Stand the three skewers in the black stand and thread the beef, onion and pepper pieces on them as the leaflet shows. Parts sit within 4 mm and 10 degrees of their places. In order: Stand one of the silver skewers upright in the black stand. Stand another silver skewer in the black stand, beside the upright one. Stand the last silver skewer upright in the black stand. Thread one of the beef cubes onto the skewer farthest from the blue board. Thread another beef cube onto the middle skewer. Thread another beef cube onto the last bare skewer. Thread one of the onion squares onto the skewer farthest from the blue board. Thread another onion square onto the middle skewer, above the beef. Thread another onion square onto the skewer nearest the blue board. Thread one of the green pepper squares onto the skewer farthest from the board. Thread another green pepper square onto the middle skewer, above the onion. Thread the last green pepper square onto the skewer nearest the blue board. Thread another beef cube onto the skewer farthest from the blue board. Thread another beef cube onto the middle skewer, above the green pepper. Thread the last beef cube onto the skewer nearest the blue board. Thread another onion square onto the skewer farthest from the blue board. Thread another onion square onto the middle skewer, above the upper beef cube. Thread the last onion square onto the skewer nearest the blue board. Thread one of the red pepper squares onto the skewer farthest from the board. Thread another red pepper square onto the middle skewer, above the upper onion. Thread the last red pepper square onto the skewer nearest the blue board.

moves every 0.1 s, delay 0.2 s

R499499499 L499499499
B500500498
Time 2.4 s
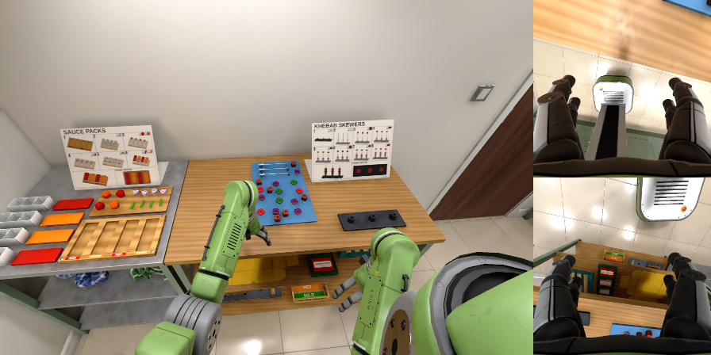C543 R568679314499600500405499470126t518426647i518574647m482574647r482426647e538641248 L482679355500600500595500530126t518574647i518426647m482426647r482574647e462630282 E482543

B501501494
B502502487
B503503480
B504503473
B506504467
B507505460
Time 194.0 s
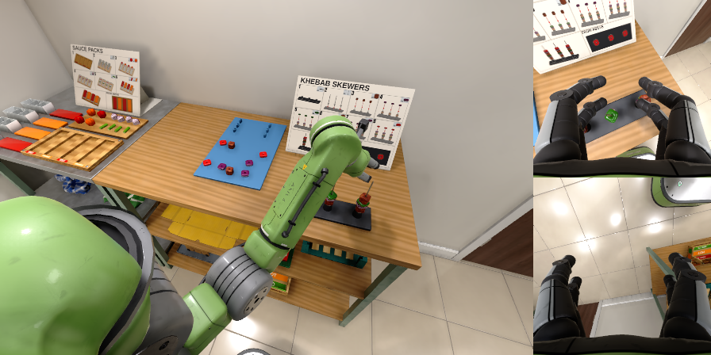C546 R635683251499600500413499549126t518426647i518574647m482574647r482426647e564632224 L554608370545571554577500436045t518530646i518470647m482469647r482531647e484611291 E529546

L457508541501489501500
L457510541500488500500
L456512541500488500500
L457513541501488500500
L457514541501488500500
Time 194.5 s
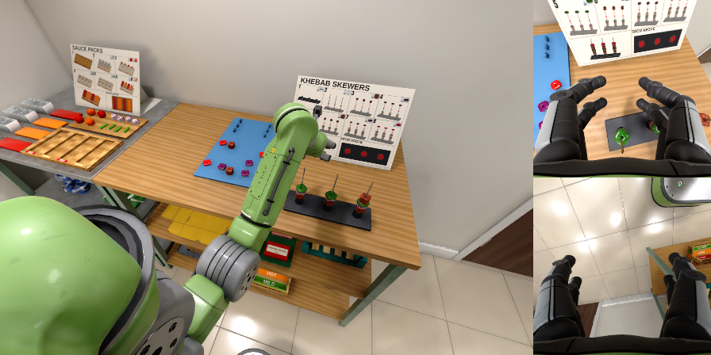C546 R635683251499600500413499549126t518426647i518574647m482574647r482426647e564632223 L531613392533571562588499453045t518530646i518470647m482469647r482531647e479611298 E529546

L457514540501488500500
L457515539501488500500
L457517539501489501500
L457517538501489501500
L456518537501489500500
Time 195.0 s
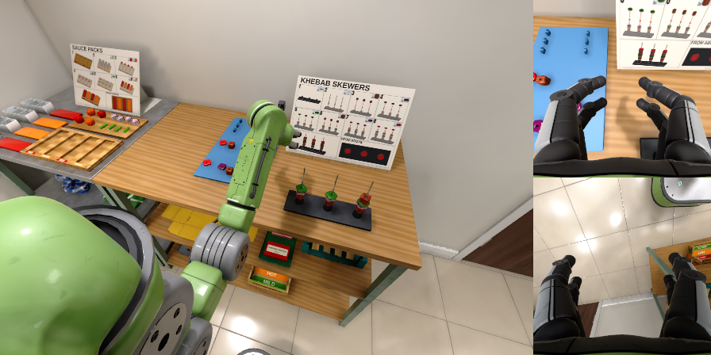C546 R635683251499600500413499549126t518426647i518574647m482574647r482426647e564632223 L509621414520571567596500472045t518530646i518470647m482469647r482531647e475611307 E529546

L455518537501490500500
L455519536501492500500
L454519534501494500500
L454521532
L453521530501498500500
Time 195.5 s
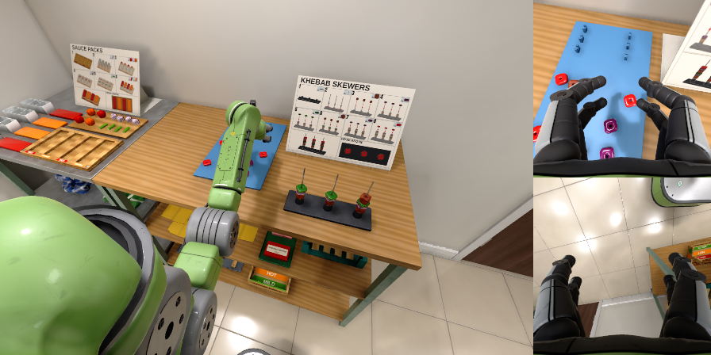C546 R635683251499600500413499549126t518426647i518574647m482574647r482426647e564632223 L485631434509571570599500487045t518530646i518470647m482469647r482531647e468610317 E529546

L454520527501499500500
L460517521
L469513514
L483507506
L495502501
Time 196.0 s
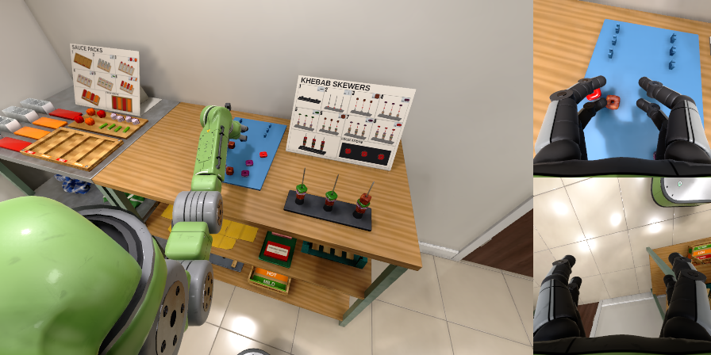C546 R635683251499600500413499549126t518426647i518574647m482574647r482426647e564632223 L463641447508571570599500489045t518530646i518470647m482469647r482531647e460607326 E529546

hold
hold
hold
hold
L501499498
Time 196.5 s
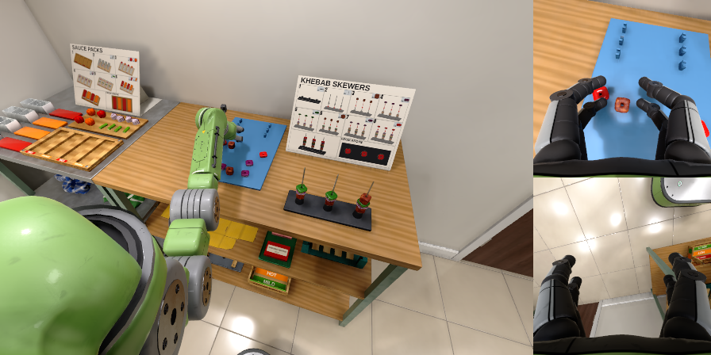C546 R635683251499600500413499549126t518426647i518574647m482574647r482426647e564632223 L462642448508571570599500489045t518530646i518470647m482469647r482531647e459607327 E529546

L502499498
hold
hold
hold
L500508499500495500500t500495500i500506500m500505500r500495500
L500516499500491500500t500489500i500511500m500511500r500489500
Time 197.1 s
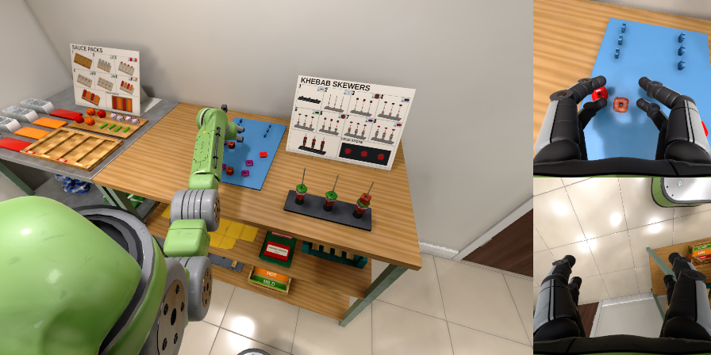C546 R635683251499600500413499549126t518426647i518574647m482574647r482426647e564632223 L462642447508571570599500489045t518530646i518470647m482469647r482531647e459607327 E529546

L500516499500493500500t500488500i500512500m500512500r500488500
L500510499t500488500i500512500m500512500r500488500
Lt500495500i500505500m500505500r500495500
L500502498t500497499i500506498m500505498r500495498
Lt500498498i500506497m500508497r500493497
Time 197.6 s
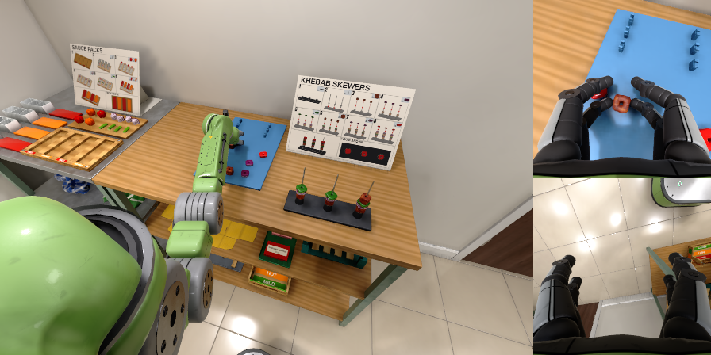C546 R635683251499600500413499549126t518426647i518574647m482574647r482426647e564632223 L462648447502571571600500498018t518516646i518483647m482480647r482519647e461610326 E529546

L500500499t500495498i500508497m500511497r500490497
Lm500510497r500490497
L500498499
L500496499
L500491498
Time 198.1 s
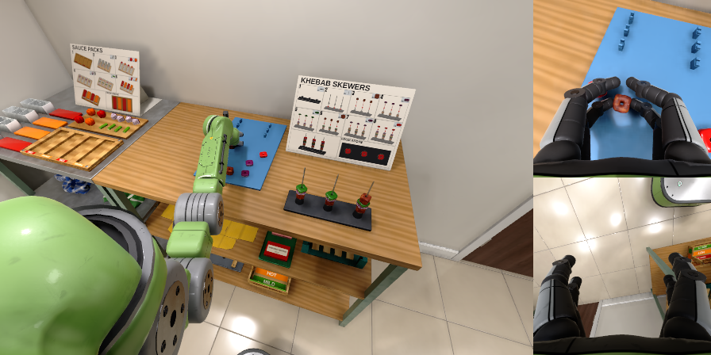C546 R635683251499600500413499549126t518426647i518574647m482574647r482426647e564632223 L462648447502571571600500498004t518511644i518491644m482482646r482518646e461610326 E529546

L503483495
L508476490500501500500
L520472478500504500500
L530471467500506500500
L537471460500507500500
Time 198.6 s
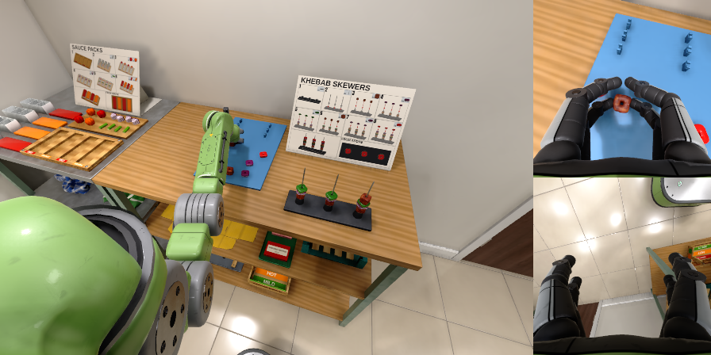C546 R635683251499600500413499549126t518426647i518574647m482574647r482426647e564632223 L465641444503571571600500496003t518511644i518492644m482482646r482518646e462609322 E529546

L538471458500508500500
L540473457499509500500
L540474458499510500500
L540475457499510500500
L539476457499511500500
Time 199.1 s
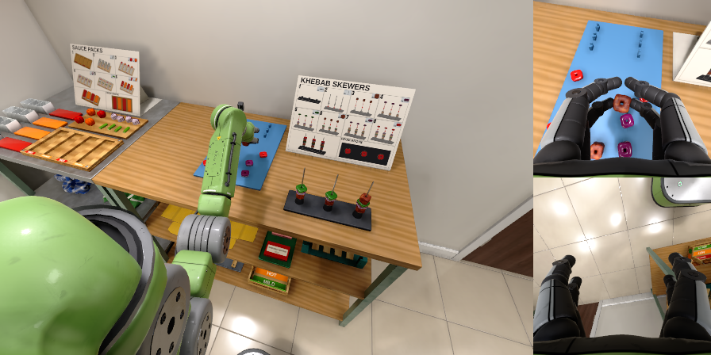C546 R635683251499600500413499549126t518426647i518574647m482574647r482426647e564632223 L484626424512570570598500483003t518511644i518492644m482482646r482518646e467612308 E529546

L540477456499511499500
L540478456499510500500
L541480456499510500500
L541481456499511500500
L541482455499510500500
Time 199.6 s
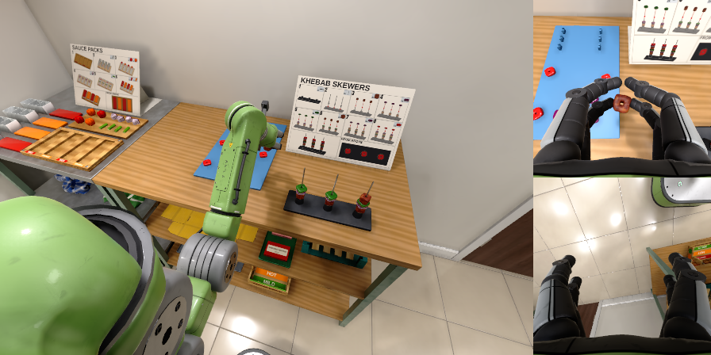C546 R635683251499600500413499549126t518426647i518574647m482574647r482426647e564632223 L505614401524570567594501465003t518511644i518492644m482482646r482518646e471611296 E529546

L542483455499510499500
L542486454499510499500
L542489454499509500500
L542492454499508500500
L541495456499507500500
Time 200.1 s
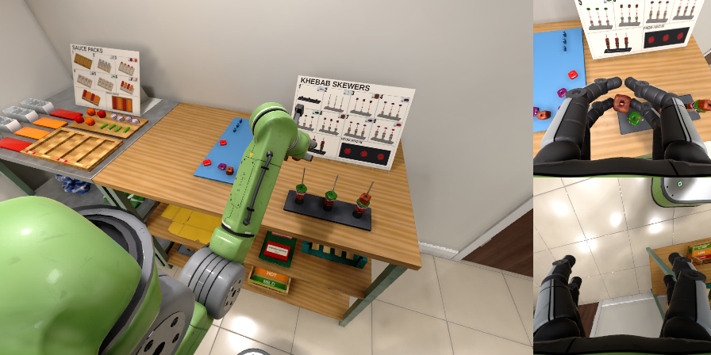C546 R635683251499600500413499549126t518426647i518574647m482574647r482426647e564632223 L527606378535570562586500450003t518511644i518492644m482482646r482518646e474610286 E529546

L534498462499505500500
L526500471
L514500484500501499500
L505500494
hold
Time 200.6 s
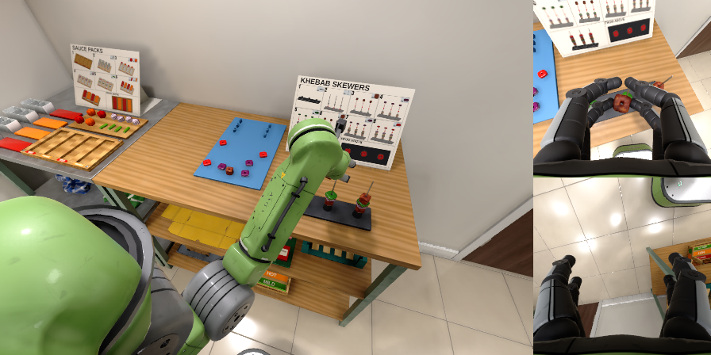C546 R635683251499600500413499549126t518426647i518574647m482574647r482426647e564632224 L545605359540571558582501443003t518511644i518492644m482482646r482518646e478610281 E529546

hold
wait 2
L498499499
hold
hold
L498500500
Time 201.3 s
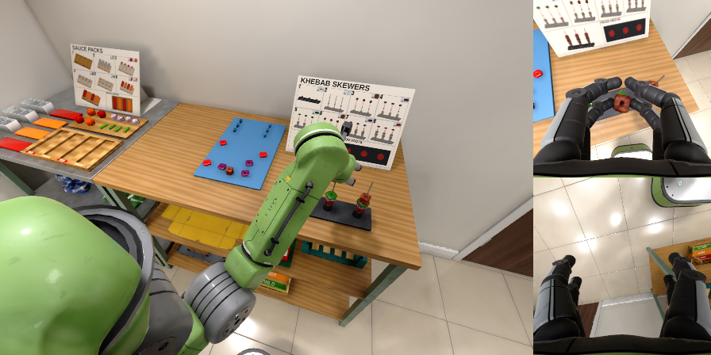C546 R635683251499600500413499549126t518426647i518574647m482574647r482426647e564632224 L546605358541571558582500443003t518511644i518492644m482482646r482518646e478611281 E529546

hold
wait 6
L505499507
L510499515
L511500517
L509502514
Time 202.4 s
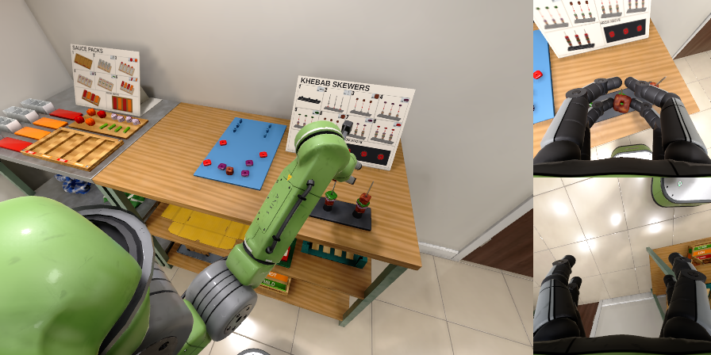C546 R635683251499600500413499549126t518426647i518574647m482574647r482426647e564632224 L548605362541571558582500443003t518511644i518492644m482482646r482518646e480610284 E529546

L505503509
L501504504
L499505500
L499506499
L499507499
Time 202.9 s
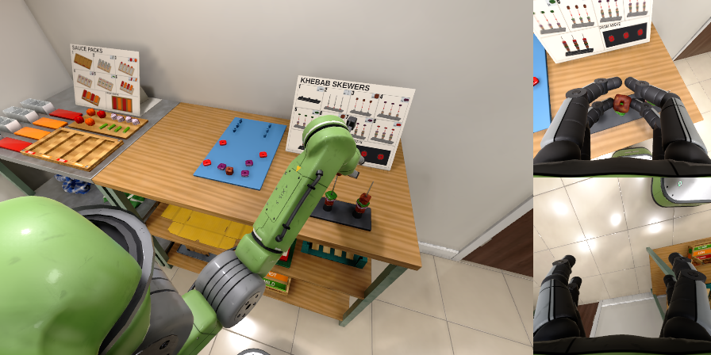C546 R635683251499600500413499549126t518426647i518574647m482574647r482426647e564632223 L551607366541571558582500443003t518511644i518492644m482482646r482518646e482609286 E529546

L499508500
L499512500
L499519499500499500500
L499531499
L498540499500500500500
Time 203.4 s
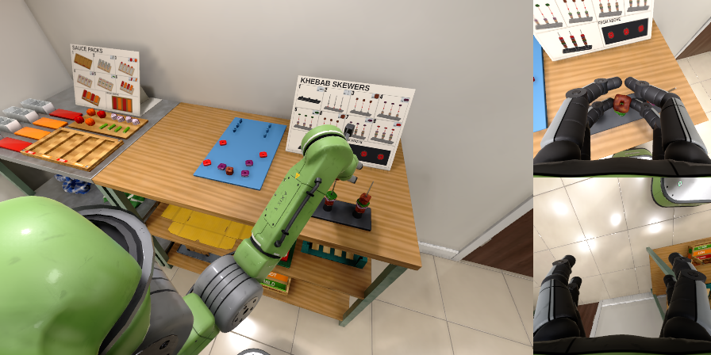C546 R635683251499600500413499549126t518426647i518574647m482574647r482426647e564632223 L551613366540571558582500443003t518511644i518492644m482482646r482518646e480613284 E529546

L498536499
L499525499
L499514499
L499507499
hold
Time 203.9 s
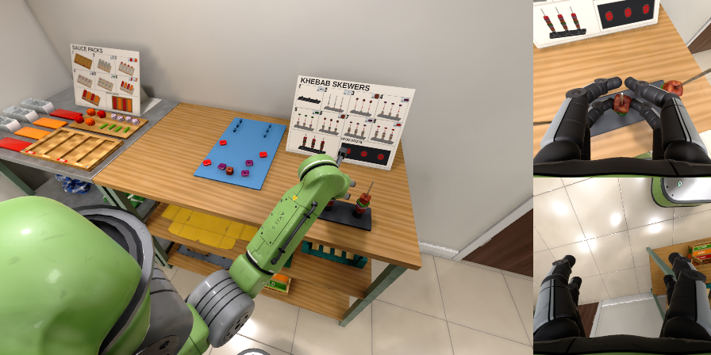C546 R635683251499600500413499549126t518426647i518574647m482574647r482426647e564632223 L551629366540571558582500443003t518511644i518492644m482482646r482518646e477619281 E529546

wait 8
L499500500t500501501i500499501m500508498r500492498
Lt500508502i500491502m500500499r500499499
Lt500516502i500482503m500491500r500508500
L499496499t500518501i500479502m500488500r500512500
L499487499m500488500r500512500
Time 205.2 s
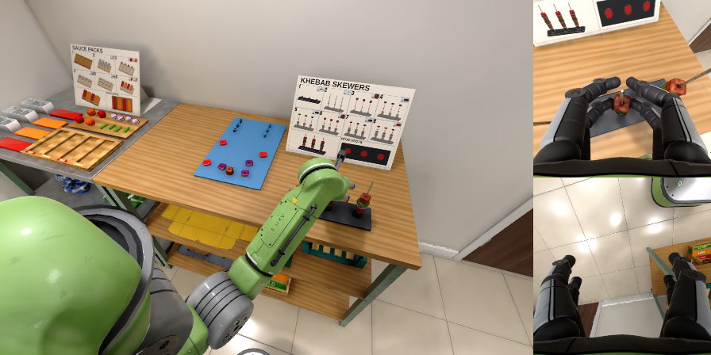C546 R635683251499600500413499549126t518426647i518574647m482574647r482426647e564632224 L551630366540571558582500443017t518518646i518485645m482480646r482520646e477620280 E529546

L497476497t500506500m500493500r500507500
L489467487m500498500
L479463478500499500500
L464465484500496500500
L452471497500493500500
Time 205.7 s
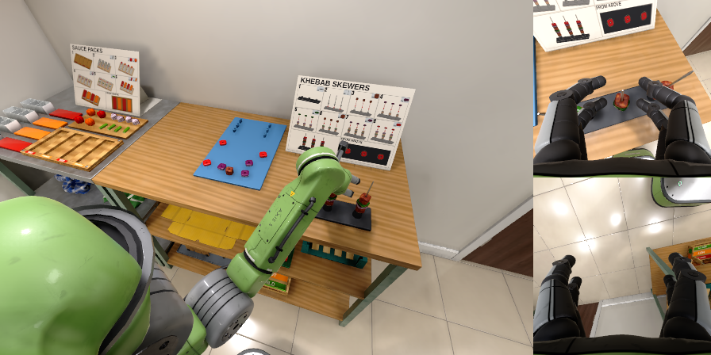C546 R635684251499600500413499549126t518426647i518574647m482574647r482426647e564632223 L546617361540570559582500443045t518530646i518469646m482469646r482531646e475616279 E529546

L445481511499492500500
L444489521499491500500
L445496528499489501500
L446501530500488501500
L447505532500488501500
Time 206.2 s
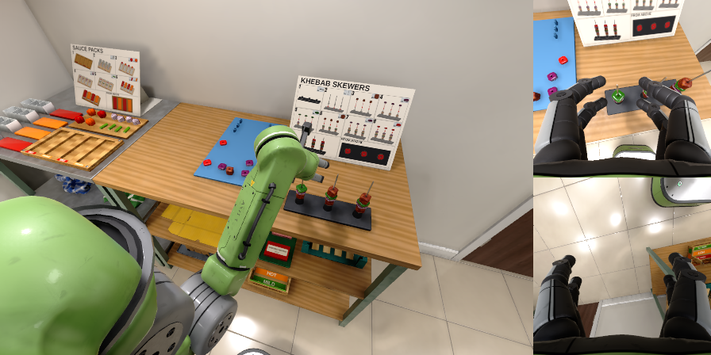C546 R635683252499600500413499549126t518426647i518574647m482574647r482426647e564632224 L520608368531571563590499456045t518530646i518469646m482469646r482531646e469614278 E529546

L448508532500488500500
L450512534501488500500
L452516534501488501500
L453520535500488501500
L454523534500488500500
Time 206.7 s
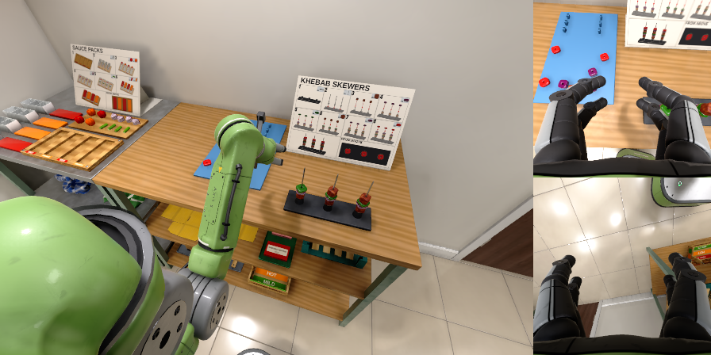C546 R635683251499600500413499549126t518426647i518574647m482574647r482426647e564632224 L494613385518571568597500475045t518530646i518469646m482469647r482531646e466615283 E529546

L456528533501489500500
L459532531501490500500
L462537528501490501500
L467540524501491501500
L476538517
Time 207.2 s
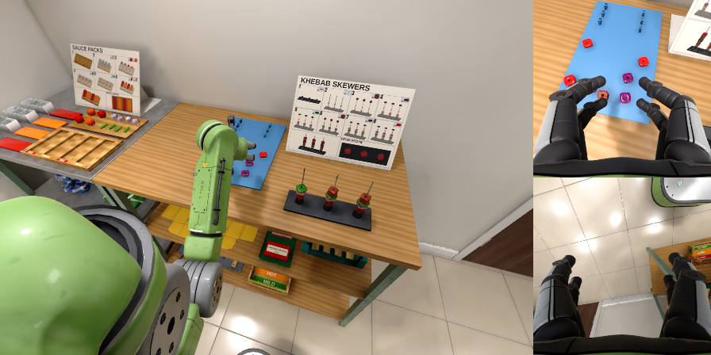C546 R635683251499600500413499549126t518426647i518574647m482574647r482426647e564632223 L472629403505571570600500494045t518530646i518469646m482469647r482531646e463618290 E529546

L483531511501497500500
L491518504
L497506501
hold
hold
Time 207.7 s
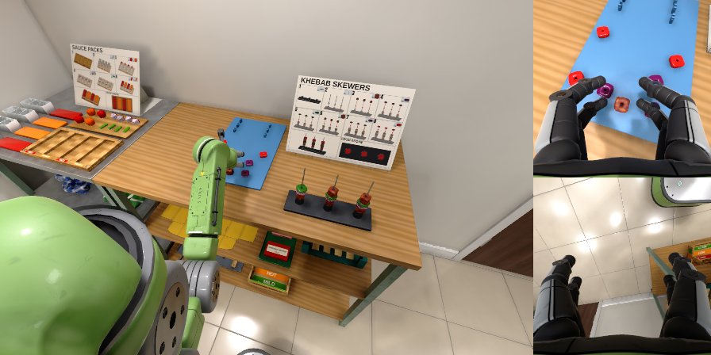C546 R635683251499600500413499549126t518426647i518574647m482574647r482426647e564632223 L464642408501571570600500499045t518530646i518469646m482469647r482531646e462622291 E529546

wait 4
L500499499
hold
hold
hold
L499509499501499500500t500495500i500505500m500505500r500495500
L499517499501497500500t500489500i500511500m500511500r500489500
L499517499t500488500i500512500m500512500r500488500
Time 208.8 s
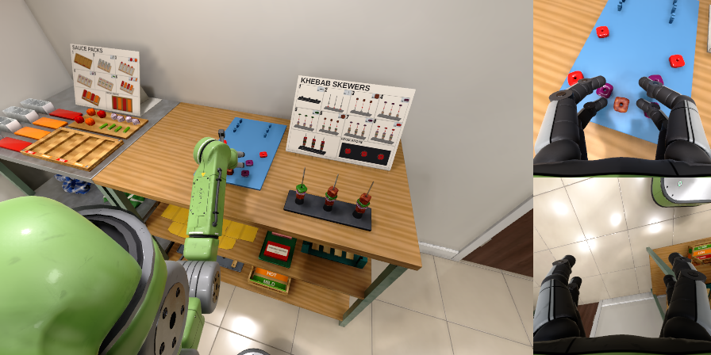C546 R635683251499600500413499549126t518426647i518574647m482574647r482426647e564632223 L464642408500571571600500500045t518530646i518469646m482469647r482531646e462623291 E529546

L500510499500499500500t500488500i500512500m500512500r500488500
L500505499t500495500i500505500m500505500r500495500
Lt500498499i500505498m500505498r500495498
Lt500498498i500505497m500508497r500493497
hold
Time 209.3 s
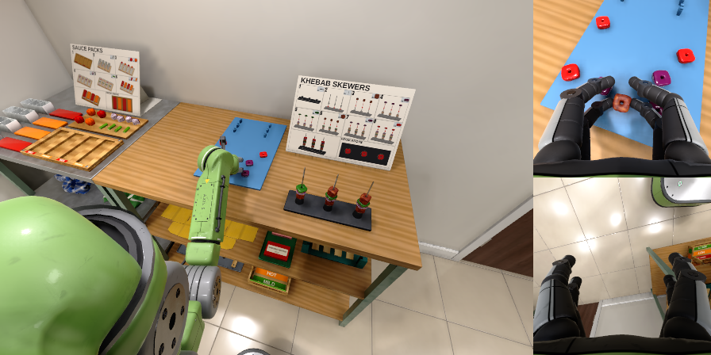C546 R635683251499600500413499549126t518426647i518574647m482574647r482426647e564632223 L464648408499570571600500502017t518516646i518483647m482481647r482519647e462625289 E529546

hold
L499499500i500501500
L499496500
L500491499
L503483500500501500500
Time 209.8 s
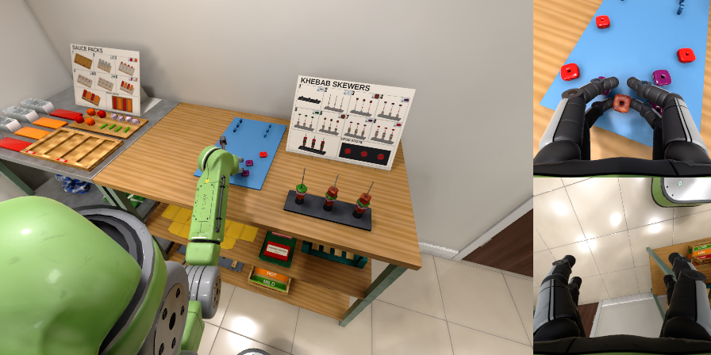C546 R635683251499600500413499549126t518426647i518574647m482574647r482426647e564632223 L464648408499571571600500502011t518514645i518487644m482481646r482519646e462624290 E529546

L509475501500502500500
L521467498500506500500
L534462493500510500500
L540460485500512500500
L541460479500514500500
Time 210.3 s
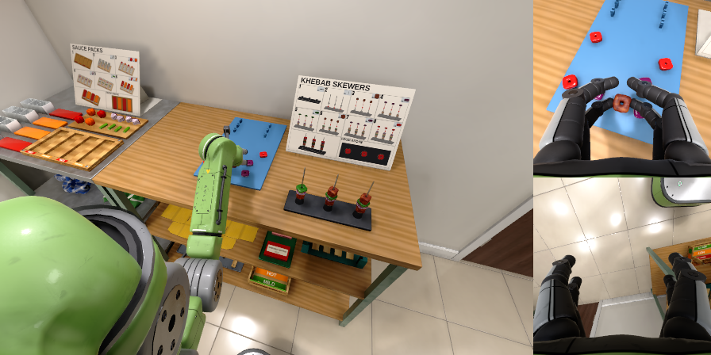C546 R635683251499600500413499549126t518426647i518574647m482574647r482426647e564632223 L473634407504571571600500494011t518514645i518487644m482481646r482519646e463620292 E529546

L541462474500515500500
L541464472499516500500
L540467469499516500500
L540470466499516499500
L540474463499515499500
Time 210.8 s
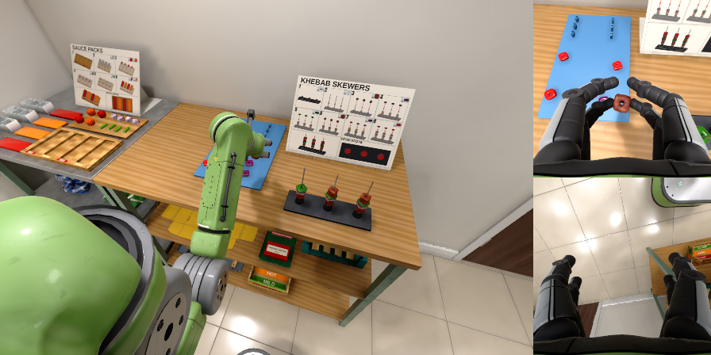C546 R635683251499600500413499549126t518426647i518574647m482574647r482426647e564632223 L495615394522571567595501468010t518514645i518487644m482481646r482519646e467613289 E529546

L541477460500515500500
L540483458500514500500
L537489458499512499500
L531496463499509499500
L523500471499505500500
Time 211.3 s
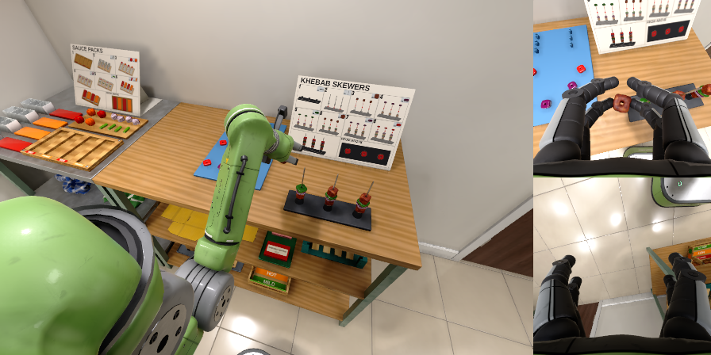C546 R635683251499600500413499549126t518426647i518574647m482574647r482426647e564632224 L516605373538570560584501446010t518514645i518487644m482481646r482519646e469612283 E529546

L512501483
hold
hold
Le510522519
hold
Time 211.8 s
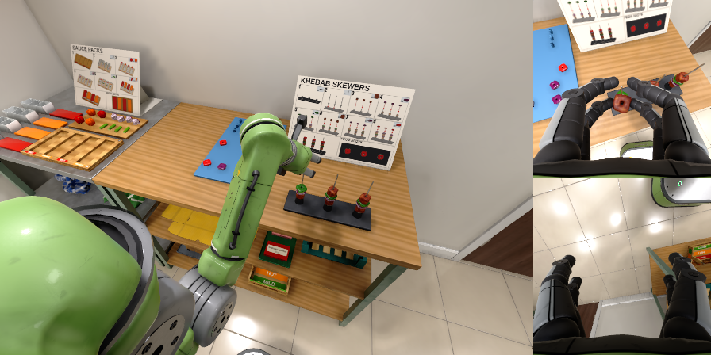C546 R635683251499600500413499549126t518426647i518574647m482574647r482426647e564632224 L523605366540571558582501443010t518514645i518487644m482481646r482519646e470613280 E529546

hold
hold
L498500499
hold
hold
L499499499
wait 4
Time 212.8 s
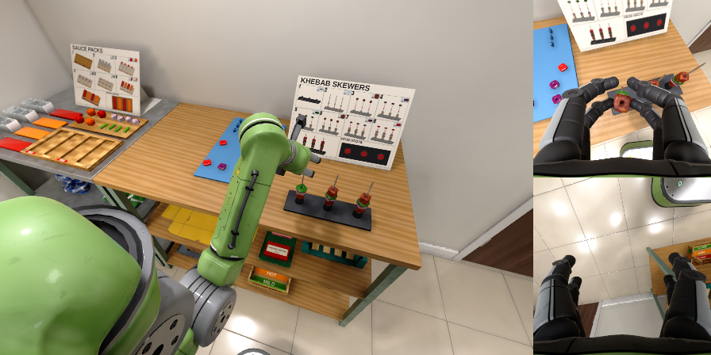C546 R635683251499600500413499549126t518426647i518574647m482574647r482426647e564632224 L523605365540571558582500443010t518514645i518487644m482481646r482519646e469613280 E529546

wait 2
L505499507
L510499515
L511500517
L509502514
L505503508
L502504503
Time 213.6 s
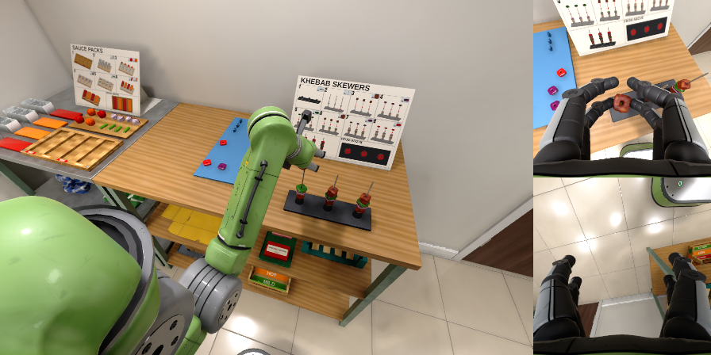C546 R635683251499600500413499549126t518426647i518574647m482574647r482426647e564632223 L527605372540571558582500443010t518514645i518487644m482481646r482519646e473611285 E529546

L500505500
L499506499
L499507499
L499508500
L499513500
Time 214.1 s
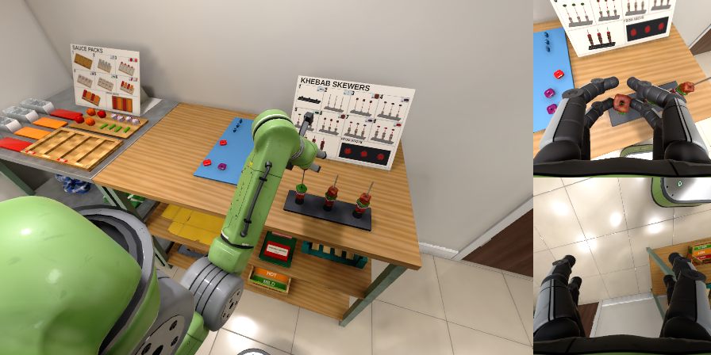C546 R635683251499600500413499549126t518426647i518574647m482574647r482426647e564632224 L528609373540571558582500443010t518514645i518487644m482481646r482519646e473613285 E529546

L499519499
L499531499
L499540499
L499536499
L499525499
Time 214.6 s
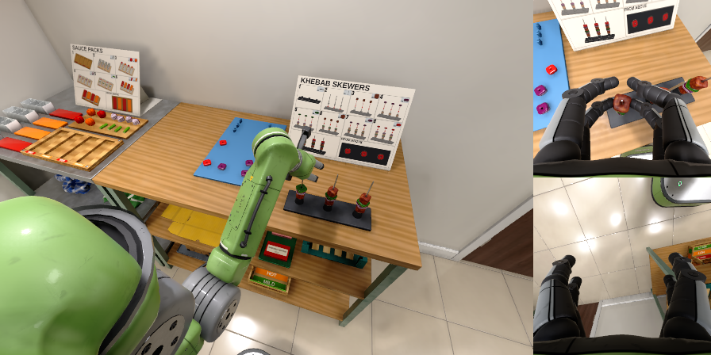C546 R635683251499600500413499549126t518426647i518574647m482574647r482426647e564632224 L528622373540571558582500442010t518514645i518487644m482481646r482519646e470619281 E529546

L499514499
L499507499
hold
hold
L499499500
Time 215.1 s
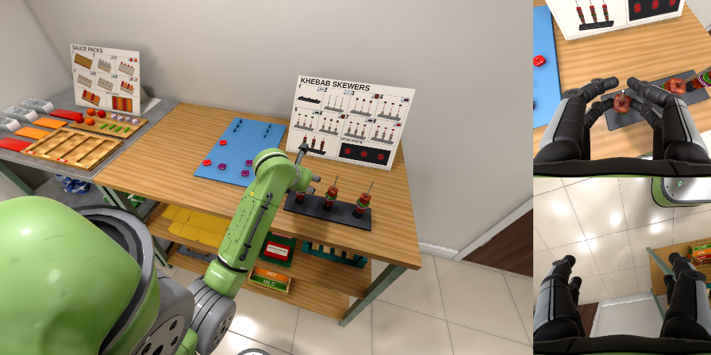C546 R635683251499600500413499549126t518426647i518574647m482574647r482426647e564632224 L528630373540571558582500443010t518514645i518487644m482481646r482519646e469623278 E529546

hold
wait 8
L499500499t500502500i500498500m500505498r500495498
Lt500508502i500491502m500498500r500502500
Lt500515502i500484502m500490500r500510500
L499496499t500516501i500483502m500487500r500513500
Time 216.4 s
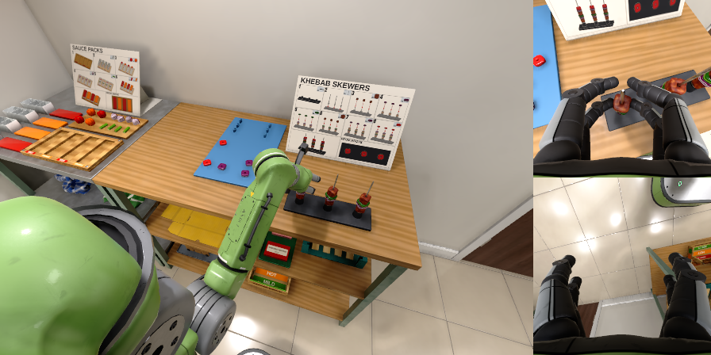C546 R635683251499600500413499549126t518426647i518574647m482574647r482426647e564632224 L528630373540571558582500443015t518516645i518485644m482481646r482519646e469623278 E529546

L499488499t500511500m500488500
L498478499t500505500m500494500
L492466493
L484458490
L471464501
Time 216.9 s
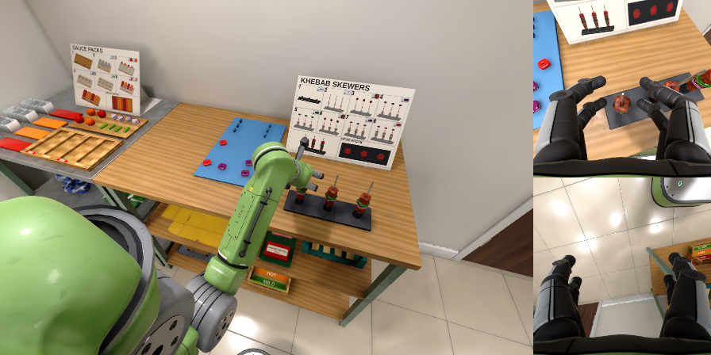C546 R635683251499600500413499549126t518426647i518574647m482574647r482426647e564632223 L527621372541571558582500442047t518532646i518469646m482468646r482532646e469619279 E529546

L460476516
L457495530
L459511538
L462521540
L463524538
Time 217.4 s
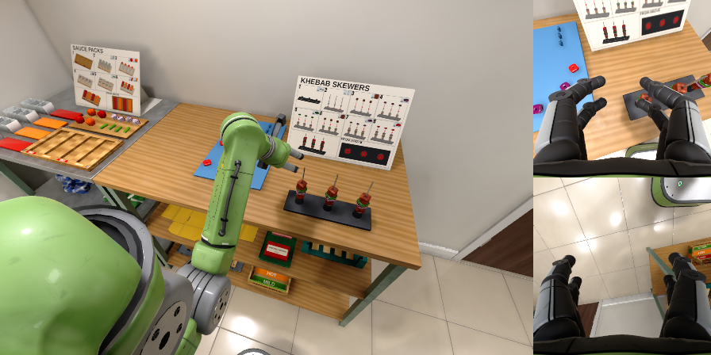C546 R635683252499600500413499549126t518426647i518574647m482574647r482426647e564632224 L509613382541571558582500442048t518532646i518469646m482468646r482532646e467614286 E529546

L462526535
L461528533501499500500
L460529531501495500500
L459529530501490500500
L458528527501484500500
